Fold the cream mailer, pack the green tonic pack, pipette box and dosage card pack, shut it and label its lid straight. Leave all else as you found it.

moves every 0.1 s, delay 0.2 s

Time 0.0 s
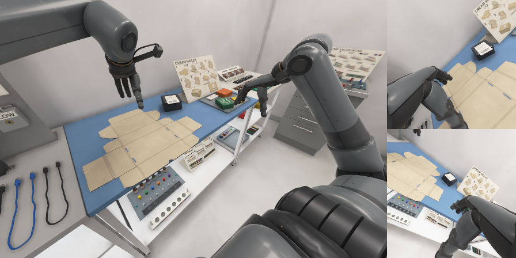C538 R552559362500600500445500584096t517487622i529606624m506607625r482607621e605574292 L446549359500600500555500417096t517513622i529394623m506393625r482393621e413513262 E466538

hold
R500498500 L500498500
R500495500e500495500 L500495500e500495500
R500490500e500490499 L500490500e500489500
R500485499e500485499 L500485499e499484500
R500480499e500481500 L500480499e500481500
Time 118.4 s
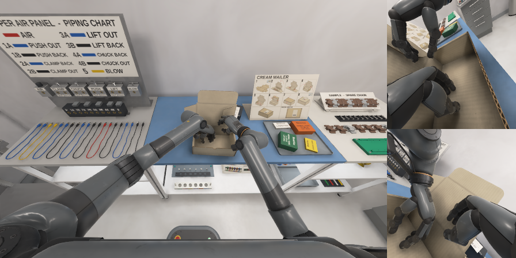C548 R538632373474581553465441573021t517528623i525566625m506566625r486564621e574620245 L518658368497600496405496468027t517475624i525431625m506431624r485431621e443599295 E500549

R506492463490496495500t500487500i501513499m500513500r499513500
R509491465488497494500t500487500i501512500m500512500r499513500
R509492470488497494500r499515499
R506495483492498496500r499506500
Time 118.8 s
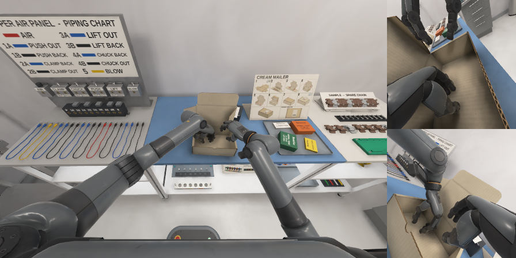C548 R540628356477588542458452577041t517519624i526576624m506576624r485575621e579619235 L518658368497600496405496468027t517475624i525432625m506431624r485431621e442599295 E500549

R503500496496499498500i500501500r500500501
Rr500497501
hold
R500501502
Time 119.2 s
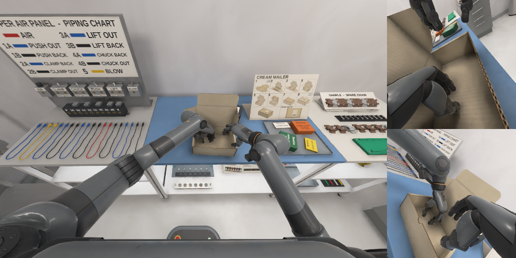C548 R542626349481593533454462580052t517512624i527581625m506581625r484582621e584616232 L518658368497600496405496468026t517475624i525432625m506431624r485431621e442599295 E500549

R500501502
L495510498m500493505
L495493498
R499503503499500500500 L495473499497499502500m500494504e487492507
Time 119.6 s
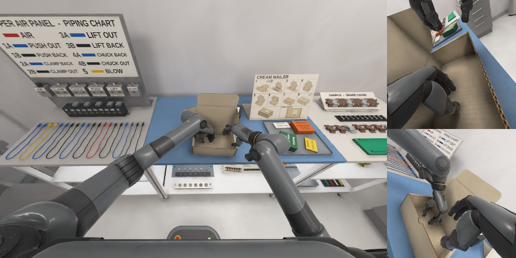C548 R542626349481593533454462580052t517512623i527581625m506581625r484582621e584616232 L517658368497600496405496468027t517475624i525432625m506431625r485431621e442599295 E500549

R495509509494499497500 L497455500498499501500m500499500
R491516515487497494500 L497448499499499500500t500497500i500502500m500508497r500503500
R489520519484497493500e497498545 L493453498502500495500m500509496
R489521520484497492500 L488460498506500490500
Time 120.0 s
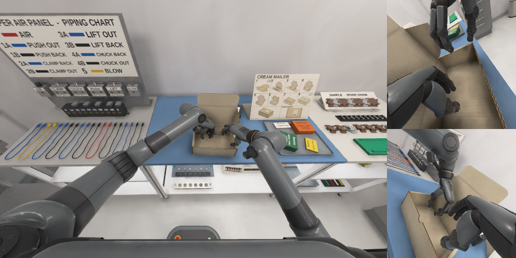C548 R541629351483595526452469582052t517512623i527581625m506581625r484582621e584616235 L516644367496600493406494467029t517475624i525432625m506426628r485432621e438596296 E500549

R487521519485497492500 L483469498508500486500
R488522518486497493500 L480475498508500485500
R489529514489497494500 L473486501507499487500
R491535510493497496500 L466498507505500490500
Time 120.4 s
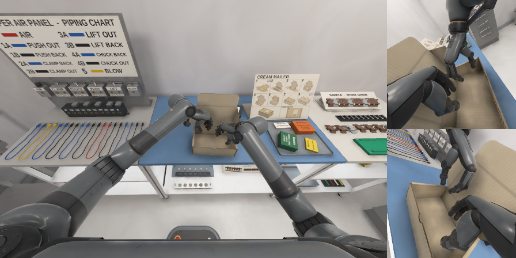C548 R536640359495600498445499584052t517512623i527581625m506581625r484582621e582614259 L510627366515599504407515467021t517472624i525434625m506434625r486434621e425599291 E500549

R493536506497498498500 L458505512503500492500
R495532503499498499500 L453508515502500492500
R497527500 L450509515502500492500
R499519499 L450509515503500493500
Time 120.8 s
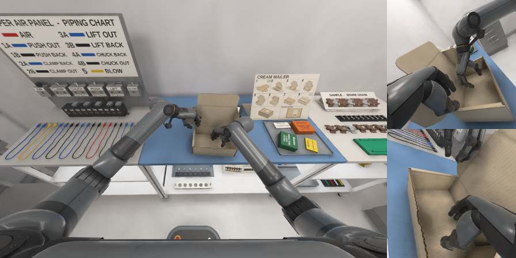C548 R533655362500600491442507581052t517512624i527581625m506581625r484582621e578613264 L493627371528595510410530468021t517472624i525434625m506434625r486434621e414601284 E500549

R502517497i500502500 L456509517503499493500
R502517497m500505501 L465511522502498494500
Ri500503501m500505502 L480513533502494494500
Rm500506502 L494514541502491494500
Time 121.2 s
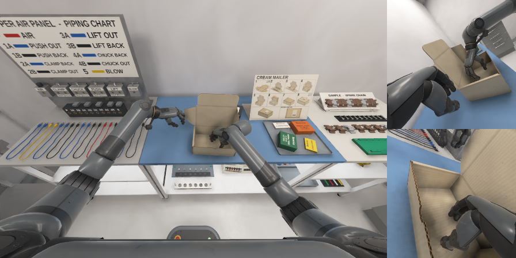C548 R532657365499600495442504581050t517512624i526579624m506578623r484582621e578614266 L476630378538592515414540468021t517472624i525434625m506434625r486434621e411601283 E500549

Ri500505501m500507503 L507512539501490495500
Rm500508503 L517508532501491497500
Ri500506501m500509503 L526505523501492499500
L530503512500493501500
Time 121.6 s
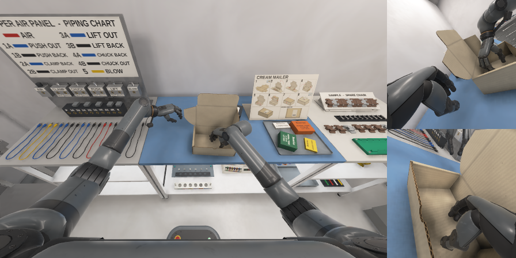C548 R532657364498600495442503581049t517512624i526579624m506578623r484582621e578614265 L475634394543587523423549458021t517472624i525434625m506434625r486434621e419599290 E500549

Ri501506501m500510503 L522502494500493501500
Ri501507501m500510503 L511502477500493500500
Rm500511503 L502500465500493500500
Rm500511503 L500498460500493500500
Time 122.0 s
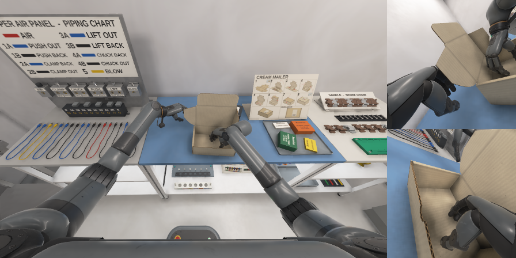C548 R532657364498600495442503581050t517512624i526579624m506578623r484582621e577614265 L483635393540588527427548452021t517472624i525434625m506434625r486434621e421602289 E500549

Ri501507501m500512503 L509493460500491500500
Ri501508501 L521490464500490500500
Rm500513503 L535493476502490498500i500501500e530524469
Rm500513503 L545499490503491496500e544520479
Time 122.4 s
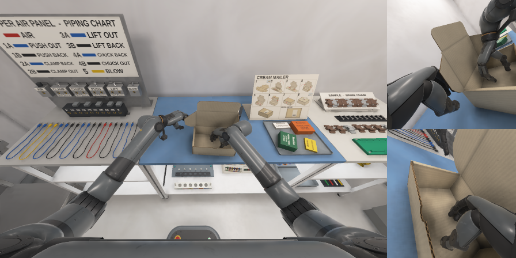C548 R532657364498600495442503581050t517512624i526579625m506578624r484582621e578614265 L486632376537587532434549443021t517472624i525434625m506434625r486434621e416612270 E500549

Rm500514503 L552506500504492496500e542512490
Ri501508500 L553511508504492497500e539506499
L546510519504490497500e542502506
Rm500514503 L536506526503490498500i500499500e543498509
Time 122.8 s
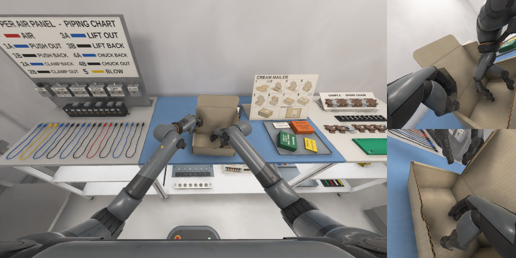C548 R532657365498600495442503581051t517512624i527580625m506580624r484582621e578614265 L507632371536583543447556436020t517472624i525435625m506436624r486434621e434621261 E500549

L522504519502494499500e528497506
Rm500514503 Le510499502
Rm500515503 Lr500498500
L500504505499500500500r500497500
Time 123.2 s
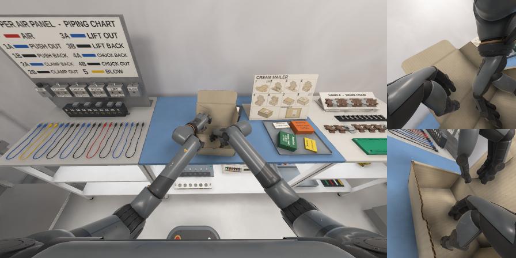C548 R532657364498600496442503581052t517512624i527581625m506580624r484582621e578614265 L517632377533580549455559434021t517472624i525435625m506435625r486436621e446620263 E500549

hold
Lr500497501
Rm500515504 L499503502
L497501488497502502500r500497501e481502496
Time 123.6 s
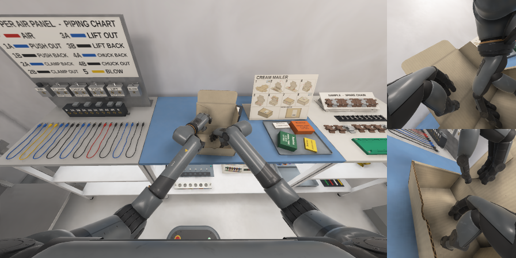C548 R532657364499600496442503581052t517512624i527582625m506580624r484582621e578614265 L517632377533580549455559433021t517472624i525435625m506435625r486435620e447620263 E500549

Rm500516504 L494498473495503503500e465503494
L491494467493503505500e458499497
R501514499495500499500i500504500 L490492467490503506500e462496501
R502502498i500502500m500517503 L489490472488504507500r500501500
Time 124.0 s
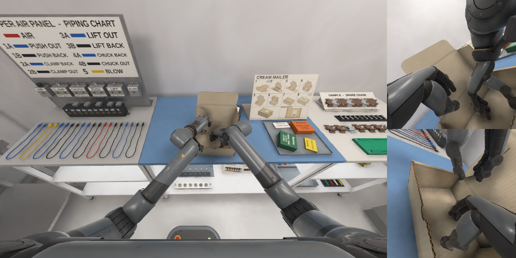C548 R532657364499600496442503581053t517512624i527584625m506580624r484582621e578614265 L514630366531585544450553432021t517472624i525435625m506435625r486433621e435621260 E500549

R503486498i500498500m500518503 L488488475488504508500
R503472499i500495500 L482481474493503506500
R504460499m500495499 L473473472497502502500
R503457495i500497500m500488499 L466472471498505501500
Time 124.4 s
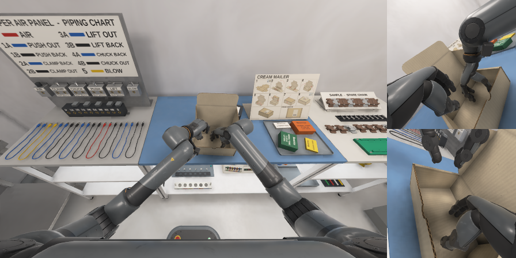C548 R533650362499600492442506581062t517512623i527584625m506597627r484582621e579613263 L508624351524592530443538428021t517472624i525435625m506434625r486434621e423618258 E500549

R505459493t500491500i501508500m500496498r499509500 L465477476498509502500
R514469484500498500500t500485500i501514500m500507498r499515500 L473497492497512502500
R527479473500497500500t500483500i502517499m500514498r498518499 L486517508497514503500
R537490466500495500500t500484498i501515498m500516499r499514499e521501465 L506529517497509504500
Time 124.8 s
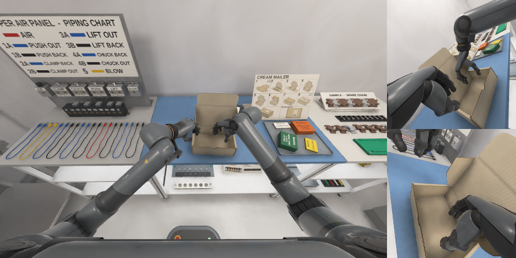C548 R536635360500600492441506581064t517508624i527587625m506589626r484587622e583611266 L496616343525593526436536432021t517472624i525435625m506434625r486434621e412615257 E500549

R542497465501493500500t500489498i501509499 L521530517496503504500
R546500469502492501500i501505499r500505500 L522517504496501505500
R549501476501491501500r500504500 L514500488496502506500
R551499482501491500500 L498488472497501504500
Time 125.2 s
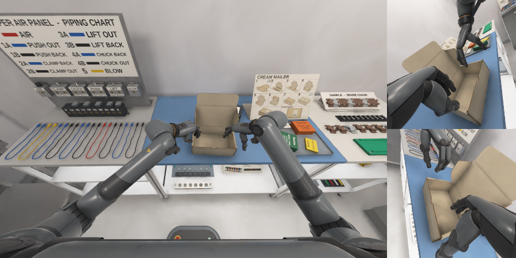C548 R554631344500600495434504575096t517488622i529606623m506607624r482605621e593610248 L499627348521596517426527438021t517472624i525435625m506434625r486434621e411612264 E500549

R552496486501492500500 L484483461498500502500
R552495489501492500500 L478482457499499501500
R550495491501493500500e511490493 L479482459499499501500
R536496494501495500500 L485488473
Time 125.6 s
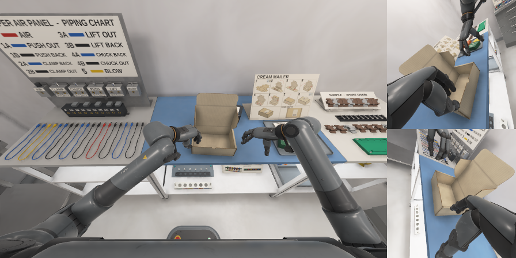C548 R574630338500600497425502566096t517487622i529602625m506607624r482607621e600606240 L496622335517598514425522438021t517472624i525435625m506434625r486434621e408612261 E500549

R520499497 L492495487
R512500499500499499500 L495498493e500503492
R511500499500498499500 L496497493e512511487
R511499498 L497496492e525518481
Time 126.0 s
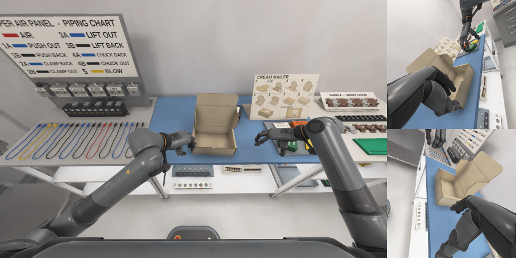C548 R588628335500600498421501562096t517487622i529602625m506607624r482607621e603603238 L490617325516598514425521437021t517472624i525435625m506434625r486434621e401611252 E500549

R512499498500499500500 L497496492e534520477
R512500498500499500500 L499496494501500500500e558525469
R511500498500498500500 L499496495e587525463
R513499498500498500500 L495498493499499501500e601514463
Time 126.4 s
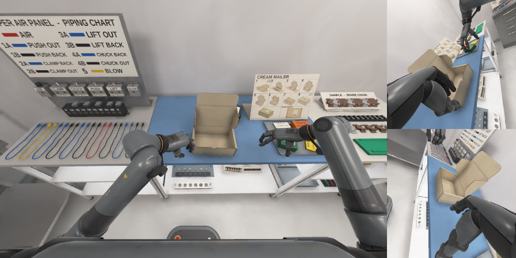C548 R593628335501600498420502560096t517487622i529602625m506607624r482607621e605602238 L489616322516598514425521437021t517472624i525435625m506434625r486434621e411617244 E500549

R527499495501497500500 L494500494e571502477
R543498492501495501500 L497500497e530498492
R551497491500494501500
R552496492500493500500
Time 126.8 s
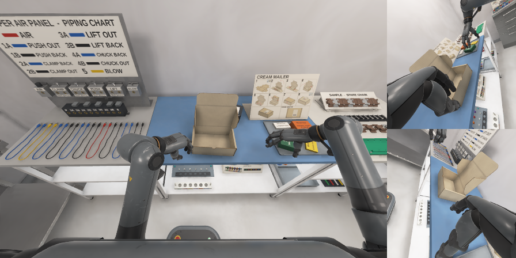C548 R605628332500600499416500555096t517487622i529602625m506607624r482607621e607599238 L487615319516598514426521437021t517472624i525435625m506434625r486434621e447623229 E500549

R553496493501493500500
R553495494501494500500
R550495494500495500500
R544496496500495499500
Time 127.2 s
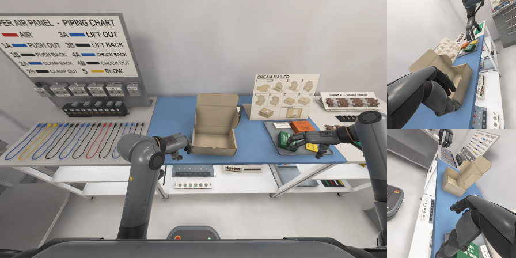C548 R629626329499600500411499546096t517487622i529602625m506607624r482607621e613591243 L487615319516598514426521437021t517472624i525435625m506434625r486434621e447623229 E500549

R527497498
R509498499499499499500
hold
hold
